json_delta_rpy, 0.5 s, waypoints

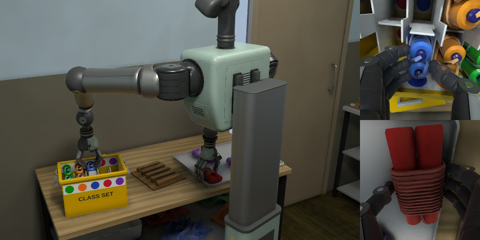R 355 -234 31, 0 5 -100, 9 99 5, 76, tips 0 -47 145, 23 47 147, 0 46 146, -23 46 147. L 590 293 165, 0 -2 -100, 36 93 -2, 26, tips 0 22 144, 23 -21 147, 0 -22 146, -23 -17 146. Base. Camera -861 1020 963, 71 -62 -35, -66 -75 -1

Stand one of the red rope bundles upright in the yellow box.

{"right": {"position": {"x": -0.3, "y": -1.2, "z": -0.8}, "rotation": {"roll": -0.3, "pitch": 0.0, "yaw": 0.0}, "grip": 0.58, "thumb": {"thumb_x": 0.0, "thumb_y": -2.0, "thumb_z": 0.0}, "index": {"index_x": 0.0, "index_y": -1.0, "index_z": 0.0}, "middle": {"middle_x": 0.0, "middle_y": -2.6, "middle_z": 0.1}, "ring": {"ring_x": 0.0, "ring_y": -6.4, "ring_z": 0.0}}, "left": {"position": {"x": -0.1, "y": -0.3, "z": -8.5}, "grip": 0.09, "thumb": {"thumb_x": 0.0, "thumb_y": -27.0, "thumb_z": -12.9}, "index": {"index_x": 0.0, "index_y": 17.1, "index_z": -6.2}, "middle": {"middle_x": 0.0, "middle_y": 17.7, "middle_z": -6.8}, "ring": {"ring_x": 0.0, "ring_y": 13.9, "ring_z": -5.0}}, "base": {"forward": 0.0, "left": 0.2, "turn_left": 0.0}}
